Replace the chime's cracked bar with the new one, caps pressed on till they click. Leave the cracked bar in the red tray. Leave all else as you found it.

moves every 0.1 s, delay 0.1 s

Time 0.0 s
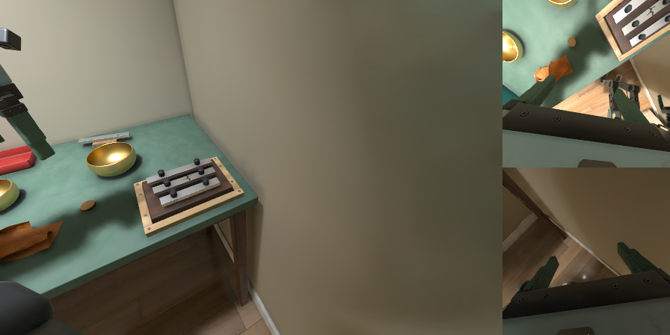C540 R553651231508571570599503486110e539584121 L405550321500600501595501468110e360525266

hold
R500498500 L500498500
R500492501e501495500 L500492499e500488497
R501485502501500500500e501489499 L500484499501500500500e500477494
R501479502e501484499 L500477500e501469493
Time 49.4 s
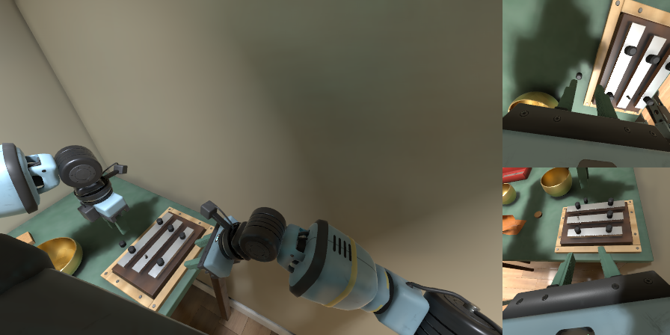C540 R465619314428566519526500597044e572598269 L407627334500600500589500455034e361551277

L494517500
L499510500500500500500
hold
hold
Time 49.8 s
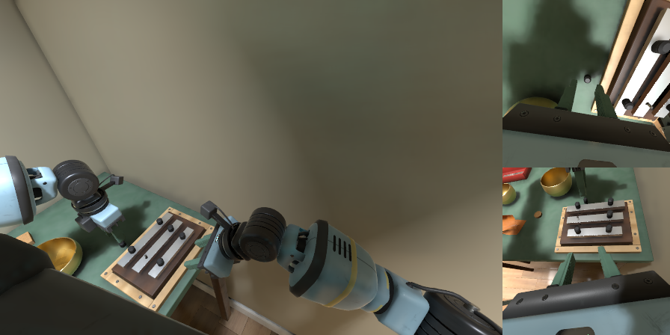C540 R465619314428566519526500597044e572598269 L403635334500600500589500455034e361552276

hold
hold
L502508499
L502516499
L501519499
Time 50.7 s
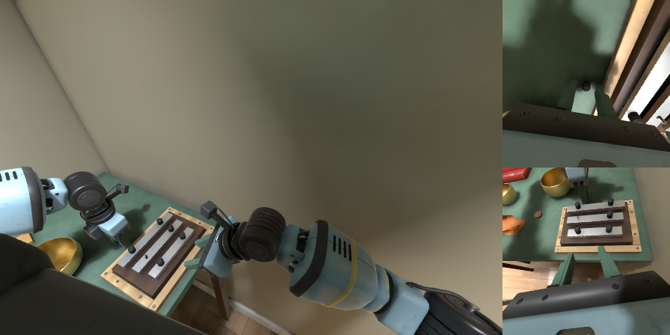C540 R465619314428566519526500597044e572598269 L404644333500600500589500455034e362556279

hold
hold
L500500500500500500466
hold
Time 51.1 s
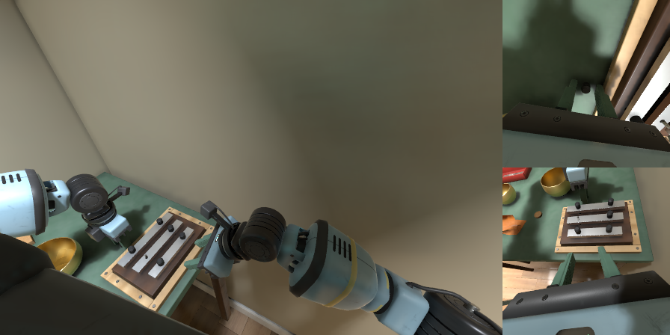C540 R465619314428566519526500597044e572598269 L403645333500600500589500455032e362556279

hold
hold
hold
hold
L500489500
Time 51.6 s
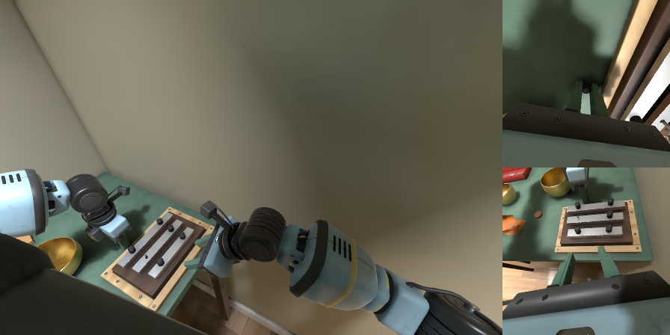C540 R465619314428566519526500597044e572598269 L403645333500600500589500455015e362556279

L500476500
L503463498
L509458494
L521464488
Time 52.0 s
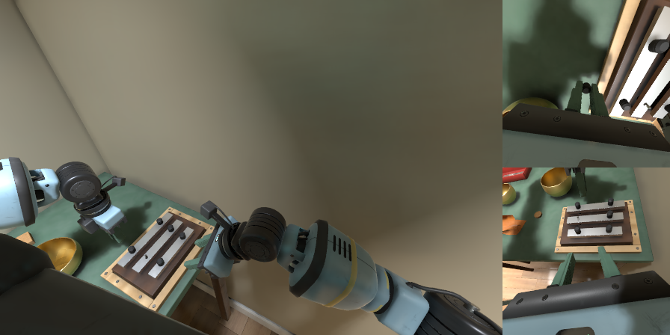C540 R465619314428566519526500597044e572598269 L405632333500600500589500455015e361552277

L534478481
L541491477
L541499476
L535503480
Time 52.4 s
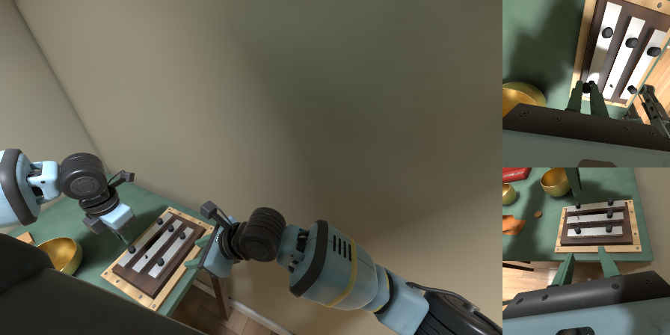C540 R465619314428566519526500597044e572598269 L422624323499600500589500455015e362553279

L526505485
L516507491
L509508495
L504506498
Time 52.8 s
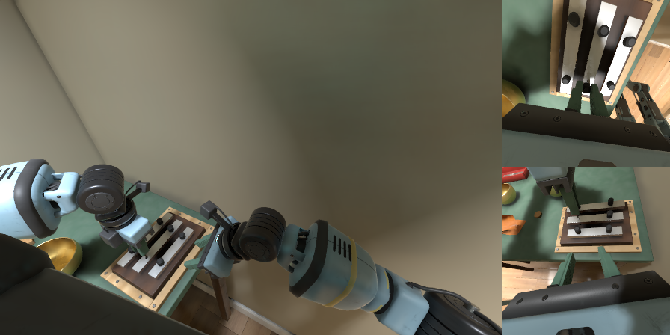C540 R465619314428566519526500597044e572598269 L430627318500600500589500455015e364558282

L501502499
hold
L500500500
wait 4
L500502500
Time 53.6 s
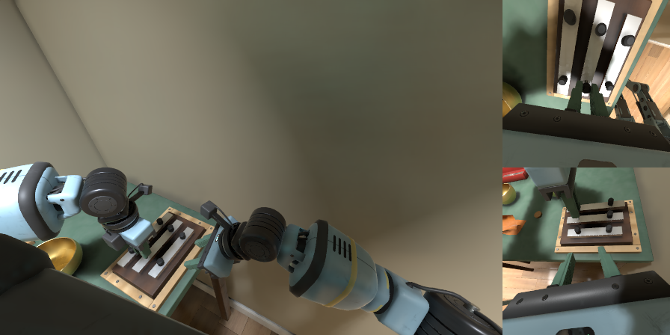C540 R465619314428566519526500597044e572598269 L430628318500600500589500455015e364558282

L500503500
L500504500
L500505500
L500505500
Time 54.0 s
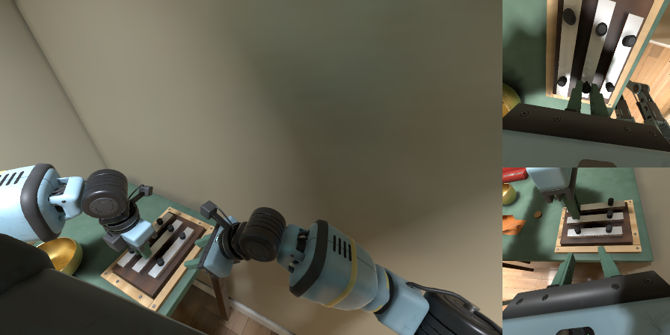C540 R465619314428566519526500597044e572598269 L430629318500600500589500455015e364559283

L501505500
L501505500
L500505500
L499505500
